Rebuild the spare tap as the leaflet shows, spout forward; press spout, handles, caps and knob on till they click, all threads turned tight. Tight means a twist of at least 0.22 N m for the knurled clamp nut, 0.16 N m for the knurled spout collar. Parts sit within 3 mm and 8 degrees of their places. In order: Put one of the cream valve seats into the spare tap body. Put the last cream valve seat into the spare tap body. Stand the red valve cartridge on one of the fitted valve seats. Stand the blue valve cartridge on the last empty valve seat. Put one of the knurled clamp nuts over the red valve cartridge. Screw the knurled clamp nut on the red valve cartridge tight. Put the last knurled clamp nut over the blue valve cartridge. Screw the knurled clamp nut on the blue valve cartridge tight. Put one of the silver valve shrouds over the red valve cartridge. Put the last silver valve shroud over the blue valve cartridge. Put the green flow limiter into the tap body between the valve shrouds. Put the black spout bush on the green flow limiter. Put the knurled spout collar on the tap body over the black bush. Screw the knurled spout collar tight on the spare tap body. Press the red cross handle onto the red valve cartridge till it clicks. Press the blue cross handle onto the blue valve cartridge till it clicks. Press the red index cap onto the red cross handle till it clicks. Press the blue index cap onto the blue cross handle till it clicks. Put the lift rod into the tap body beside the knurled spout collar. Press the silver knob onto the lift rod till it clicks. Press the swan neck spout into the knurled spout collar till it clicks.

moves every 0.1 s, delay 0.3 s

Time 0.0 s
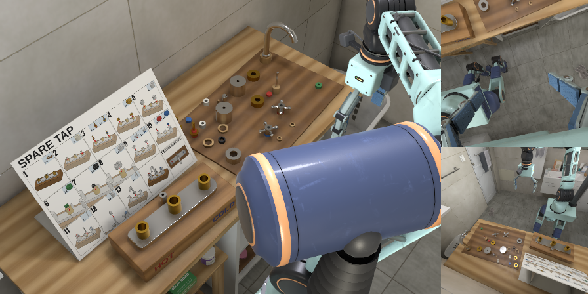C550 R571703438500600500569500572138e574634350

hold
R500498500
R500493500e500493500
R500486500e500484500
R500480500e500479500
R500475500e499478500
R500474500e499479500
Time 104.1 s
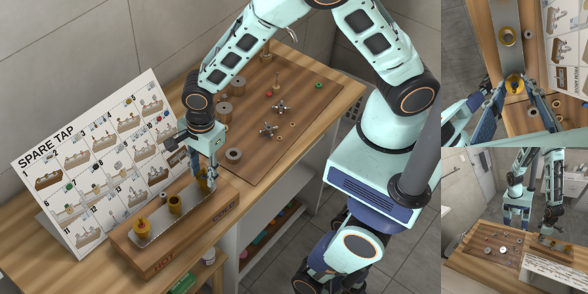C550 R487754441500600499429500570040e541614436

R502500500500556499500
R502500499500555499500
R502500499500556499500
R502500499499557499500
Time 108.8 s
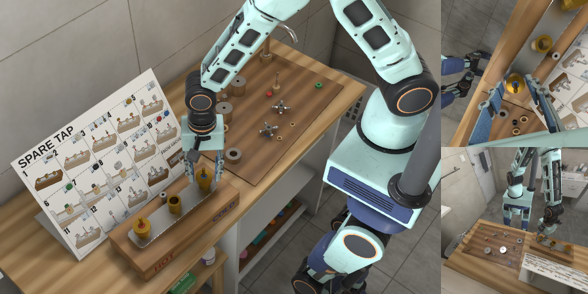C550 R488754441500600500401500484051e541613443

R500500500500456499478e499502512
R500500501500480499500
hold
hold
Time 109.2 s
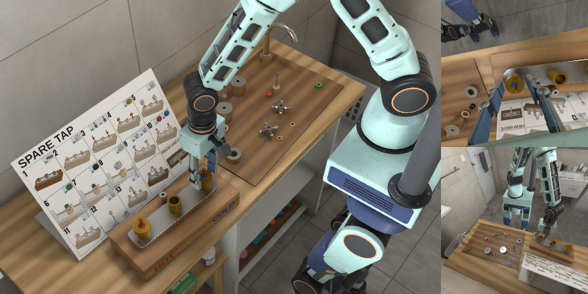C550 R488754441500600500446500416052e540614452

hold
hold
R501500500499513500500
R501500500499536500500
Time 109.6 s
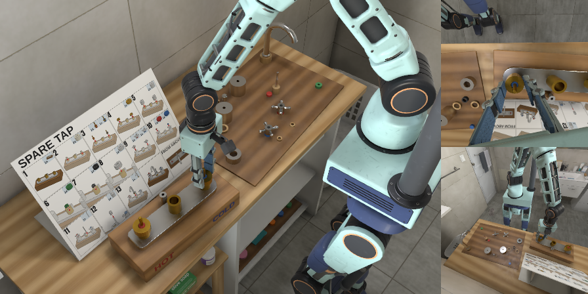C550 R488754441500600500455500411040e540614453

R501500500500551500500
R501500500500557500500
R501500500500557501500e501499480
R501500500500558501500
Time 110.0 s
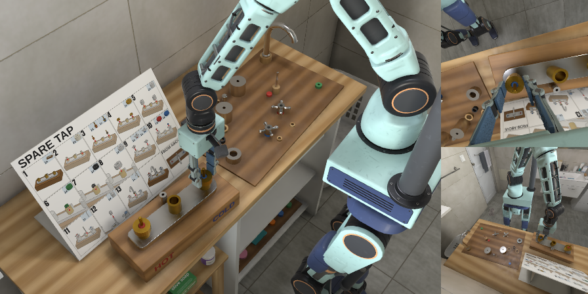C550 R488754441500600500426500432040e540614451

R501500500500557500500
R501500500500557500500
R501500500500558500500e502502479
R502500500500557500500
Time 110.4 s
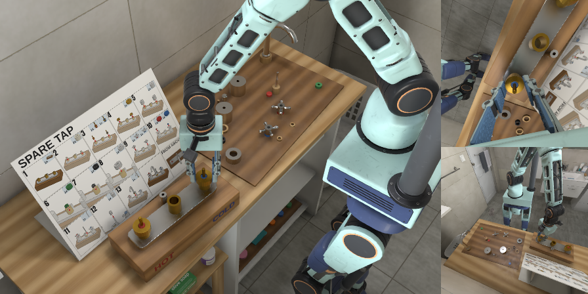C550 R487754441500600500401500512040e541613443

R502500500500557500500
R502500500500557500500
R502500500500558499500e501505476
R502500500500557499500
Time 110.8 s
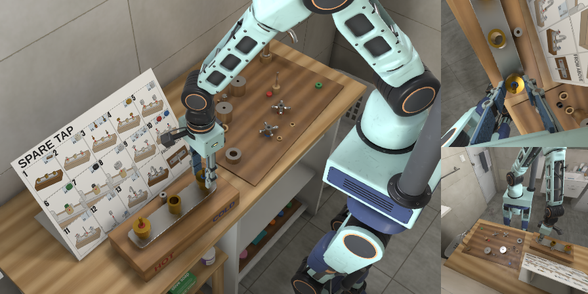C550 R487754441500600500445500583040e541614435

R502500499500557499500
R502500499500557499500
R502500499500558499500
R502500499500557499500e501509477
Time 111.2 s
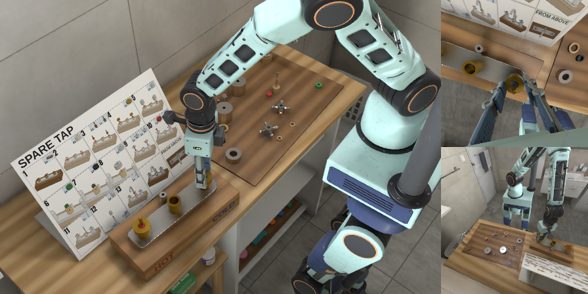C550 R487754442500600500528500596040e542616426

R501500499500557500500
R501500499500557500500
R501500499500558500500e501513476
R501500499500557500500
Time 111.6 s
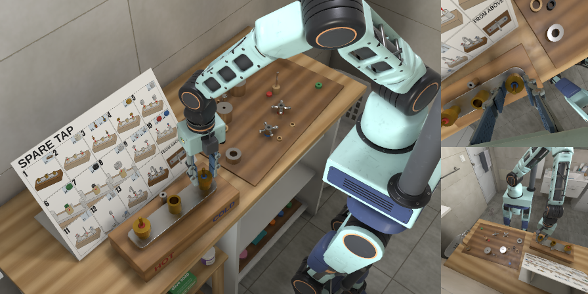C550 R487754442500600500586500550040e542619417

R501500500500557499500
R501500500500556499500e501516478
R501500500500544500500
R500500500500521499500
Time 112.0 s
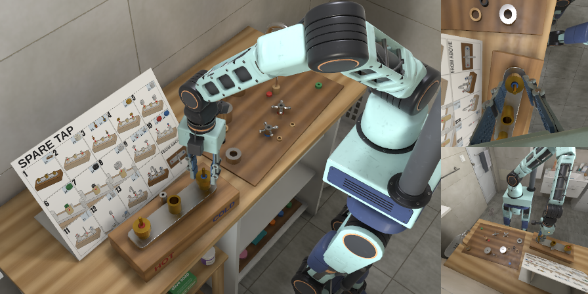C550 R488754442500600500590500456040e543624408

R500500500500505499500
hold
hold
R500500500500500500511
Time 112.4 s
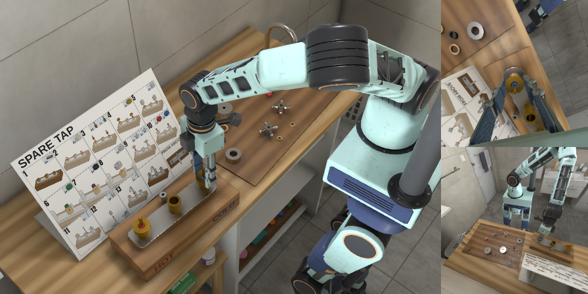C550 R488754442500600500558500418040e543629401

hold
hold
hold
hold
hold
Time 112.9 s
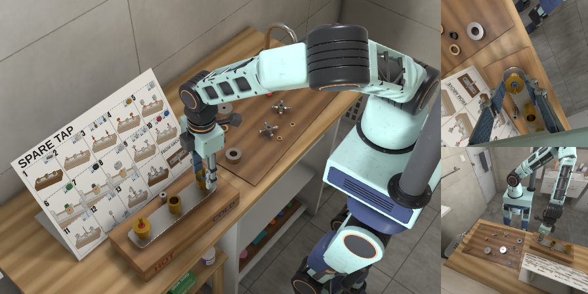C550 R488754442500600500557500418051e543629401

R500500500500487500500
R500500500500464500500
R500500500500448500500e499487518
R500499500500444500500
R500499499500443500500
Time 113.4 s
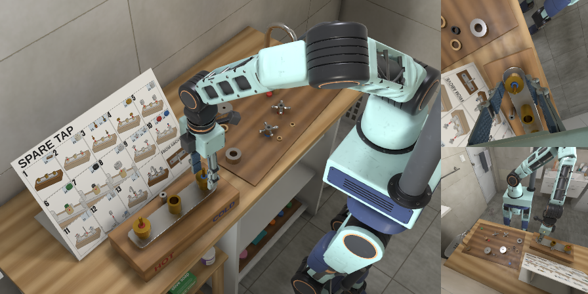C550 R488754442500600500569500428051e543628402

R500500500500443500500e499489520
R499500500500444500500
R500500499500444500500
R500500500499444500500
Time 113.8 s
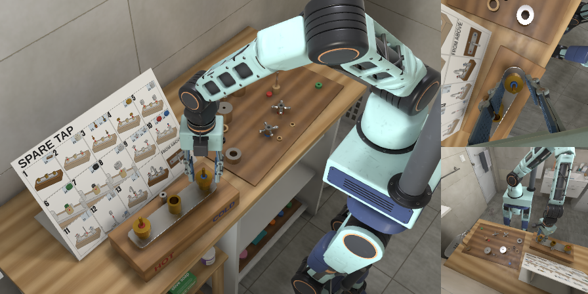C550 R488754442500600500600500495051e542622411

R500500500500443500500e499492520
R500499500500444500500
R501500499500444500500
R500500500500444500500e499495518
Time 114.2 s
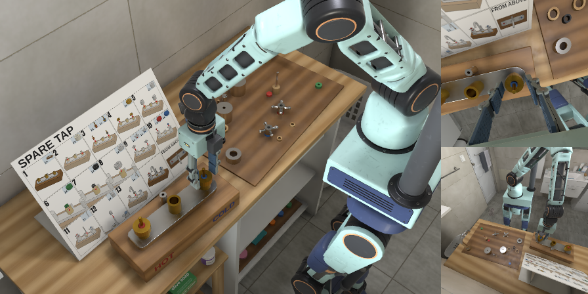C550 R488754442500600500569500572051e542618420

R500500500500443500500
R500500500500443500500
R500500501500444500500
R500500500500444500500
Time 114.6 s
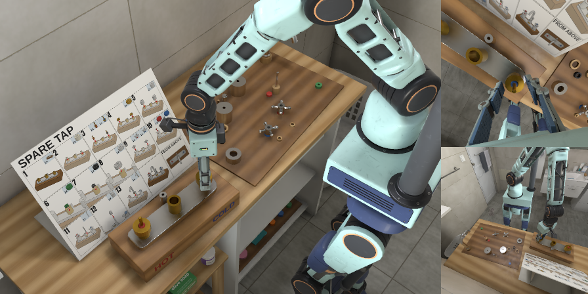C550 R488754441500600500479500598051e542615429

R500500499500444500500e499498516
R500500500500444500500
R500500500500445500500
R500500501500444500500
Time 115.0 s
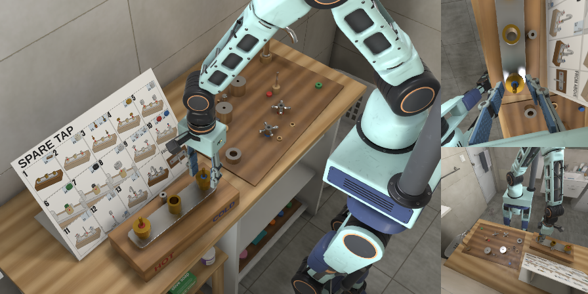C550 R488754441500600500412500547051e541614438

R500500500500444500500
R500500500500443500500e499501516
R500500500500444500500
R500500500500457500478
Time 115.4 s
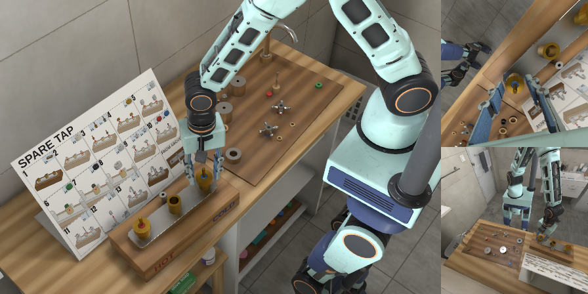C550 R488754441500600500407500463051e540613446

R500500501500481500500
R500500500500495500500
hold
R501500500
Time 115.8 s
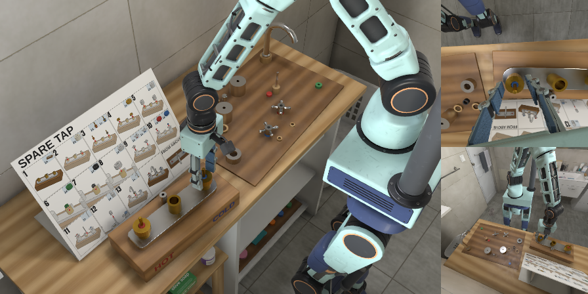C550 R488754441500600500451500413051e540614453

hold
R501500500500514500500
R501500500500537500500
R501500500500551499500
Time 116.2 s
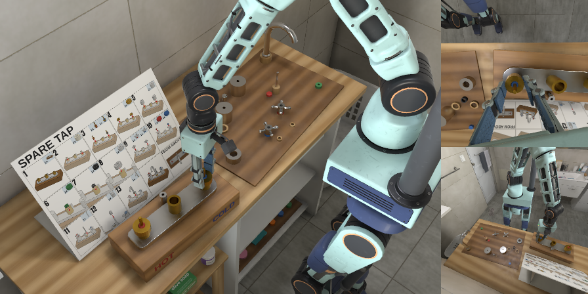C550 R488754441500600500455500411040e540614453

R500500500500556499500e501500479
R501500500500557500500
R501500500500557500500
R501500500500556500500
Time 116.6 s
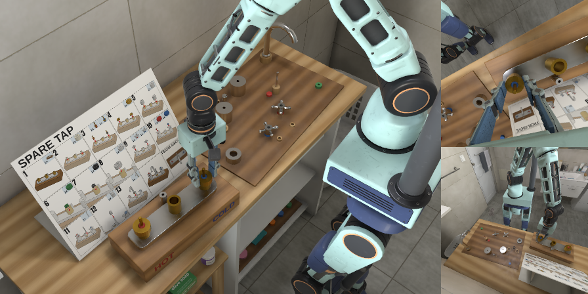C550 R488754441500600499414500450040e540614449

R501500500500556500500
R501500500500557500500e501502478
R501500500500556500500
R502500500500556499500
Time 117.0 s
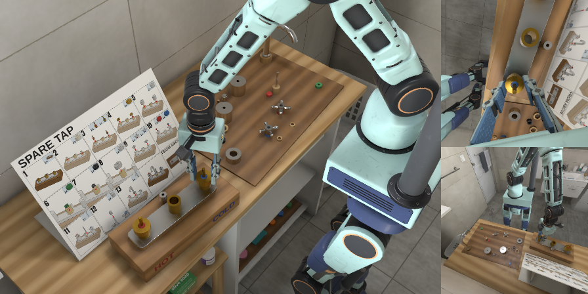C550 R487754441500600500406500534039e541614441

R502500500500556499500
R502500500500556499500
R502500500500557499500e500506477
R502500499500557499500
